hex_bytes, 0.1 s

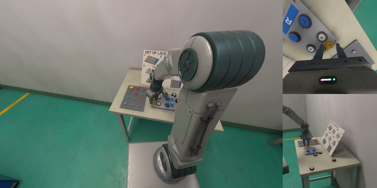R 88 542 423, 0 100 0, -78 0 -63, 41. Base. Camera 582, 0 74 67, 100 0 0

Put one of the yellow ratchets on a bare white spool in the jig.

7FD8008178008008009FC800800800
